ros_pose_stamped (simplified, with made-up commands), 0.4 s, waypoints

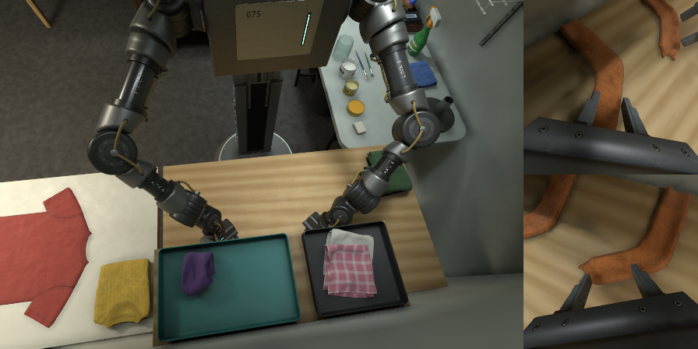R 602 -209 842, 40 24 -89, 51 -86 0, 70. L 622 53 843, 30 -51 -81, -86 -52 1, 39. Base. Camera 734 -165 1831, -37 11 -92, 16 99 5
right_pose: {position: {x: 0.6023, y: -0.2093, z: 0.8425}, orientation: {x: -0.936, y: -0.259, z: -0.229, w: 0.065}}
right_gripper: {position: 0.0703}
left_pose: {position: {x: 0.6216, y: 0.0534, z: 0.8435}, orientation: {x: 0.828, y: -0.467, z: 0.268, w: 0.156}}
left_gripper: {position: 0.0392}
base: {forward: 0.0000, left: 0.0000, turn_left: 0.000}

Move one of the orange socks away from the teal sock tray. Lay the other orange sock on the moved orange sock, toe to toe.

right_pose: {position: {x: 0.6227, y: -0.2091, z: 0.8175}, orientation: {x: -0.934, y: -0.263, z: -0.232, w: 0.063}}
left_pose: {position: {x: 0.6349, y: 0.0439, z: 0.8179}, orientation: {x: 0.830, y: -0.464, z: 0.268, w: 0.155}}
base: {forward: 0.0002, left: 0.0000, turn_left: 0.000}
